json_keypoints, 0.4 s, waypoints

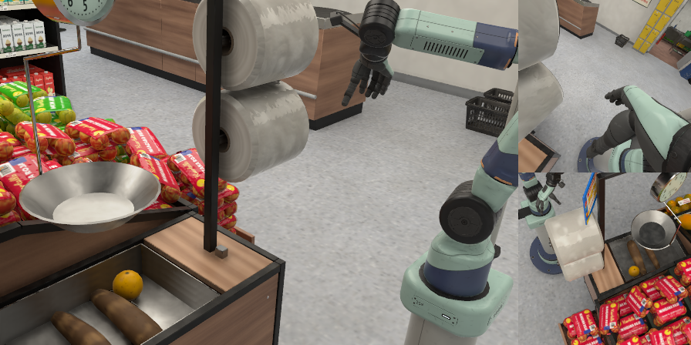R 71 -311 588, 4 -27 -96, -99 -16 0, 96, tips 15 -12 123, 21 106 124, 4 106 125, -13 107 122, -28 104 102. Camera 1157 315 957, -69 -58 -43, -66 75 6
{"arm": {"points": [65.2, -278.5, 702.8, 127.8, -302.1, 587.5, 13.3, -320.7, 587.6], "thumb": [14.9, -12.0, 123.1], "index": [21.1, 105.6, 124.3], "middle": [3.9, 106.3, 125.3], "ring": [-12.6, 106.7, 121.6], "little": [-28.1, 104.4, 102.2]}}

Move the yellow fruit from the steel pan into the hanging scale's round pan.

{"arm": {"points": [84.5, -280.6, 695.9, 149.6, -304.8, 582.1, 35.9, -327.9, 581.2]}}
